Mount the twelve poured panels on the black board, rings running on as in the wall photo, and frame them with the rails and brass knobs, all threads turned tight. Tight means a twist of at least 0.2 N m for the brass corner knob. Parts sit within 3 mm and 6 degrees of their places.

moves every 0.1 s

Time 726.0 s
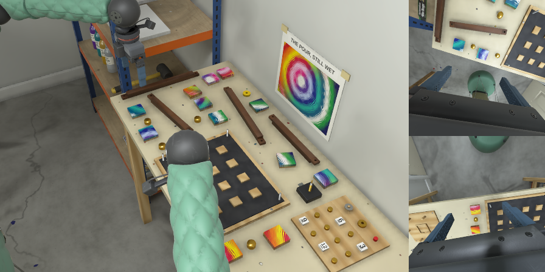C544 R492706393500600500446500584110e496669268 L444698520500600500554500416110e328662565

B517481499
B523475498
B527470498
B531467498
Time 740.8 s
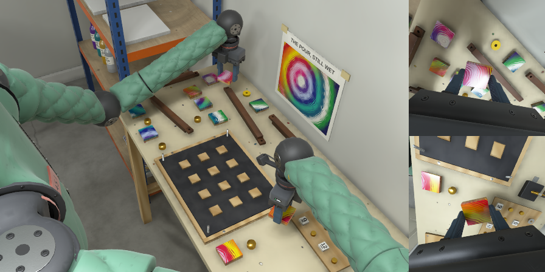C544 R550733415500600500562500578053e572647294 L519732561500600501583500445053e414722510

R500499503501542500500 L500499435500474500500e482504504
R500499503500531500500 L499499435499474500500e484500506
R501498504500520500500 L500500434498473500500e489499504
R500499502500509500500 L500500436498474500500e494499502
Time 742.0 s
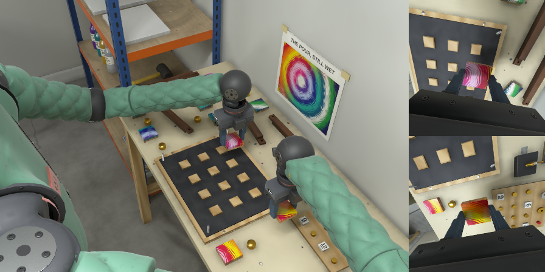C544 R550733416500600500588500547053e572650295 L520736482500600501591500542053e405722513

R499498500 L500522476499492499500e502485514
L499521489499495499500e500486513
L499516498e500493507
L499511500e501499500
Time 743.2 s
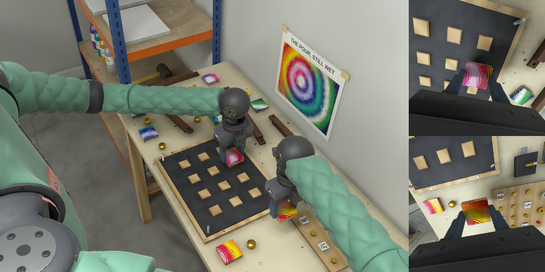C544 R550733416500600500588500547053e572650295 L520746478500600500588500547053e403717518

hold
hold
hold
L500503501
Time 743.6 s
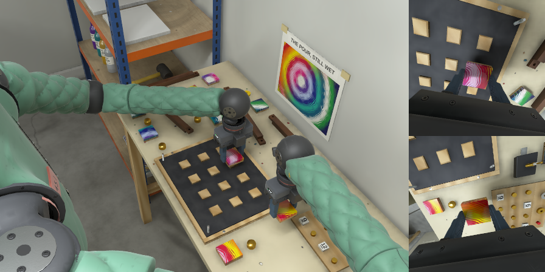C544 R550733417500600500588500547053e572650295 L520746478500600500588500547053e403717518

L500508501
L500511500
L500510500
L499507500
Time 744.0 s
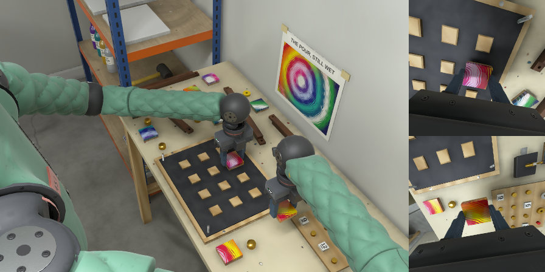C544 R550733417500600500588500547053e572650295 L520751478500600500588500547053e402719517

L499504499500500500510
L499502500500500500505
hold
R498498500
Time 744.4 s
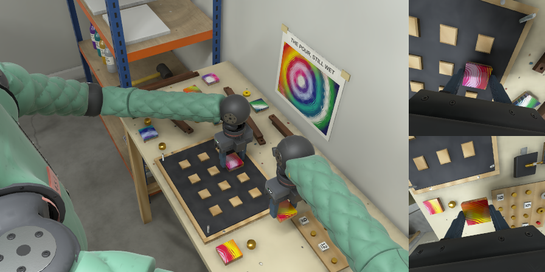C544 R550733416500600500588500547053e572650295 L520752478500600500588500547058e402719517

L499496499
L499486499
R499499500 L499474501500501500500
R496499506 L498463507500504500500e510476517
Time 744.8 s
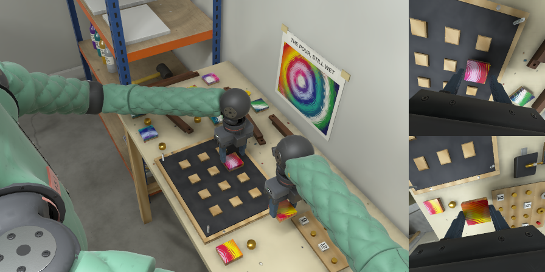C544 R550733417500600500588500547053e572650295 L520745478500600500589500546058e403718518

R492498514 L497460516500507500500e507463528
R485498528 L494467533500510500500e498465527
R478499541 L492477548500514500510e488472523
R473499551 L490489559500518500500e482474520
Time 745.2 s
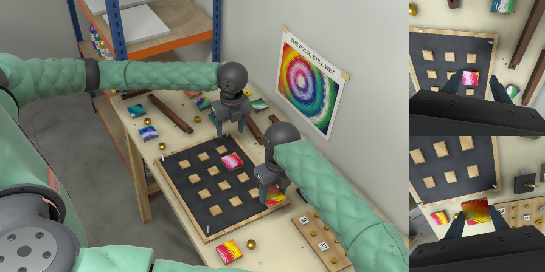C544 R543733431500600500588500547053e573652308 L518733494500600500596500529068e400703530

R471498555 L490496563500522500500e481475519
R470498558 L490498567500525500500e481475518
R470499558 L490498565500527500500e484477515
R471498555 L491497563500528500500e488479512
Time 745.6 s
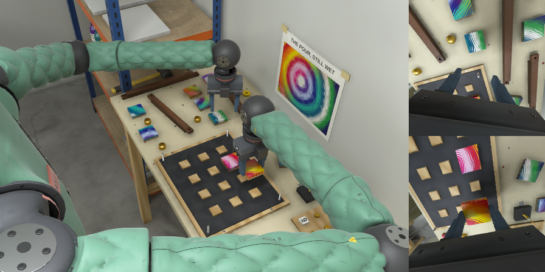C544 R531733456500600500588501547053e571655335 L514733523500600499600500492068e390692538

R471498556 L491498564500529500500e490480511
R471498556 L490499564501528500500e493482509
R471499554 L491497563501528500500e497483508
R473504550 L491497563500528500500
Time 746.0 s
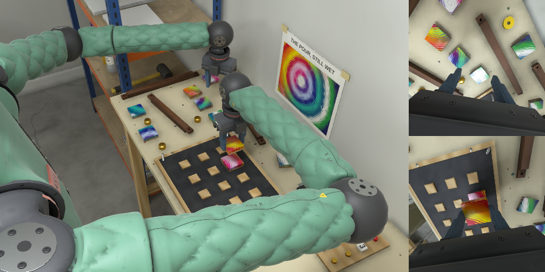C544 R518734480500600499588501547053e564657361 L510733552499600499587500451068e384683543

R478511544 L491497563500527499500
R484517532 L491498563501526499500
R490520517 L491498561501524500500
R496520506 L492500558501521500500
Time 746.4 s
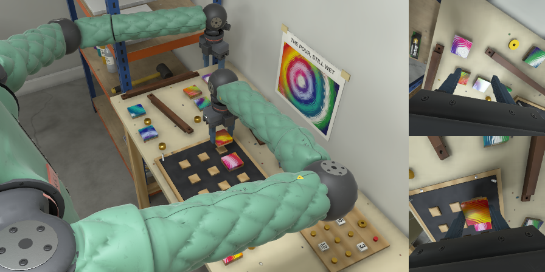C544 R512742493500600500588500547053e556662376 L506733579500600499563499423068e383677545

R500516500 L493504550501516500500
R500511498 L494512537501512500500e518498499
R499506499 L496519522501509500500e517504497
R499502499 L498519510e516509495
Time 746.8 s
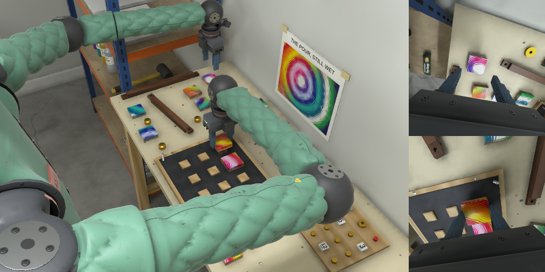C544 R512747493500600500588500547053e555665376 L504740594500600499550500413068e386675545

L499517501501502500500e514510495
L500511498
L500506497
L500501498
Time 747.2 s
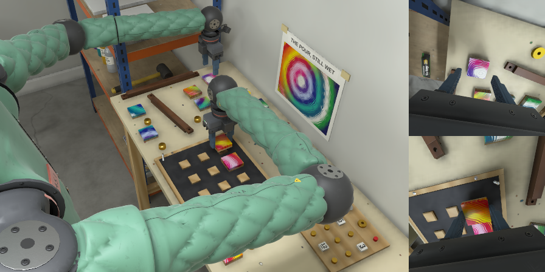C544 R512747493500600500588500547053e555665376 L504745594500600500549500413068e387678545

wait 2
L500498498
hold
R500498498 L500498498
L500497497
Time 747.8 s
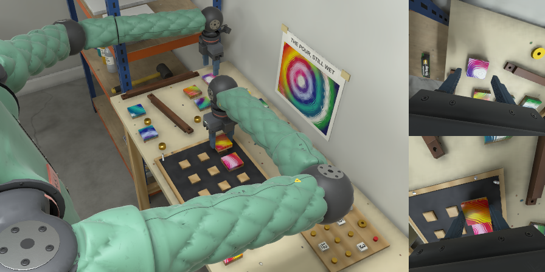C544 R512747493500600500588500547053e555665376 L504745594500600500549500413068e387678544

R500498498
hold
hold
R501504498 L500508498500499500500
R502509498 L500517498500498500500
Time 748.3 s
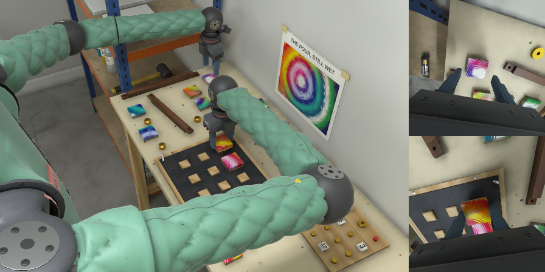C544 R512747493500600500588500547053e555665376 L504746594500600500549500413068e387678544

R501511498 L499521498500498500500
R500509499 L499518499
R499507499 L499514499
R499504498500500500510 L499508498500500500460
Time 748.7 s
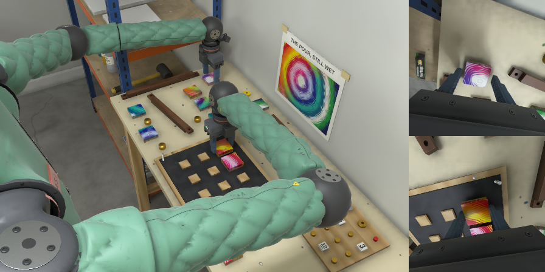C544 R513752493500600500588500547053e554668376 L504755594500600500551500414068e388682543

R500501498500500500505 L500503498500500500460
L500499498501500500460
L500498498501500500460
L499498499500500500490
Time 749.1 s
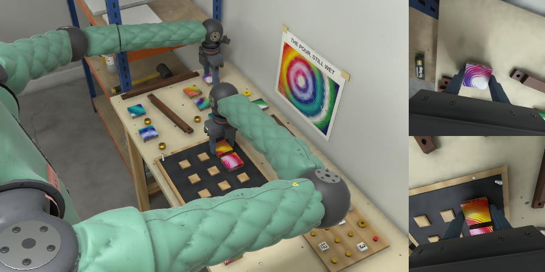C544 R513753493500600500588500547058e554668376 L504756593499600500551501414053e388682542

L500498499500500500490
R499497499 L500496499500500499490
R499486499 L500486498
R499474497 L499475497
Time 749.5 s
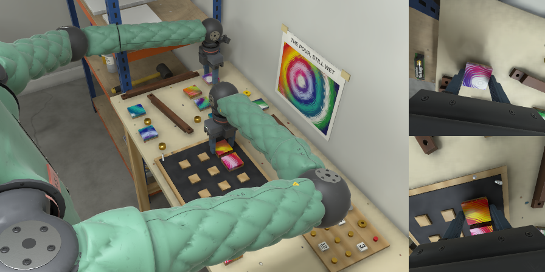C544 R513751493500600500588500547058e554667376 L504755593500600500551500414053e388682543

R500462492500504499500 L499462492500497500500
R500458484500508500500 L499457484500493501500e502488504
R501464470500513500500 L500456469500491500500
R501477456500518500510 L500464455500490500500
